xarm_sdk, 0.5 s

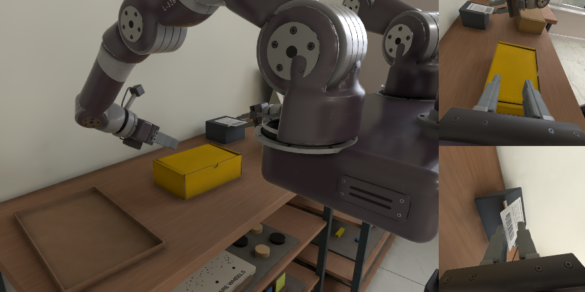R 664 -342 88, 93 5 -36, 36 2 93, 22. L 537 84 141, 0 -85 -52, -100 -1 1, 40. Base. Camera -161 549 428, 69 -64 -34, -68 -73 0
right.set_servo_cartesian([664.4, -342.1, 88.1, 111.0, 0.1, 93.2])
right.set_gripper_position(199)
left.set_servo_cartesian([537.0, 83.9, 141.1, 178.4, -58.4, -88.3])
left.set_gripper_position(365)
base.move(0.0, 0.0, 0.0)

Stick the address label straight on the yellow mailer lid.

right.set_servo_cartesian([664.4, -342.4, 88.8, 111.0, 0.1, 93.2])
right.set_gripper_position(0)
left.set_servo_cartesian([537.0, 83.9, 141.0, 178.5, -58.4, -88.4])
